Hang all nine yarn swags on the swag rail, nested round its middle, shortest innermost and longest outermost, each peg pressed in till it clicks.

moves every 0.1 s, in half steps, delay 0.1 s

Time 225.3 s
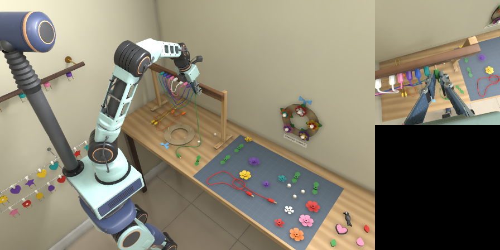C540 R497695542526593527572500431014e448598447

R509500510
hold
R505500503
hold
hold
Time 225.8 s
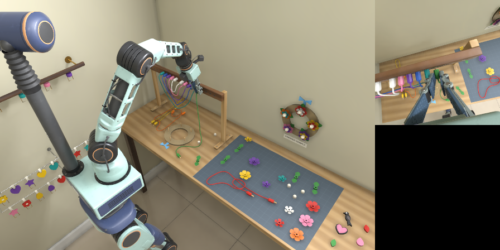C540 R498695543525593527573500431014e450599448

hold
hold
R508500508
R516500517
R519500520
R522500522
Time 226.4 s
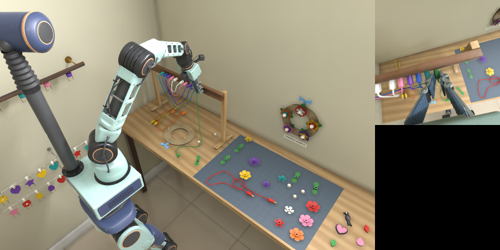C540 R499695545525593526572500431014e452600450

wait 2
R516500517
hold
R516500515
R508500508
R500500500505500497510
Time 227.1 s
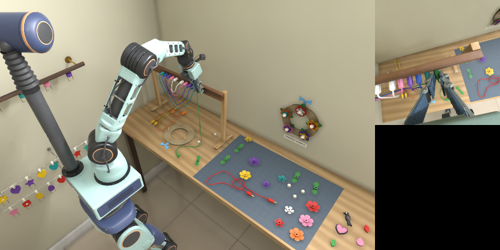C540 R499695545524594525573500431014e452601450

R497500497503500497503
R495498495
R493484496
R488470491502502500504
R468466469500506500500
